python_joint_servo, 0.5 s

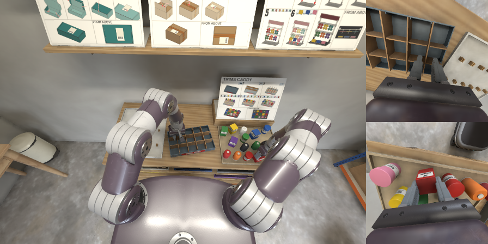R joints 42 65 20 78 0 17 -63, 373 -474 891, 0 0 -100, -35 94 0, 43. L joints -19 51 32 75 -2 20 34, 459 57 931, 2 1 -100, -22 98 1, 26. Torso joints 890. Base. Camera 15 0 1755, 57 2 -82, 4 -100 0
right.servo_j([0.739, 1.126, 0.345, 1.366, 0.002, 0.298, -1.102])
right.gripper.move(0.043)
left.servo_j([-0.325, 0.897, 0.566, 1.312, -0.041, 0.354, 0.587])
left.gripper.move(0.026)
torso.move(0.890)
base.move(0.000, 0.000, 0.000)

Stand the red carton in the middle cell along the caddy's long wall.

right.servo_j([0.738, 0.938, 0.345, 1.495, 0.001, 0.355, -1.100])
right.gripper.move(0.032)
left.servo_j([-0.219, 0.811, 0.639, 1.429, -0.050, 0.248, 0.491])
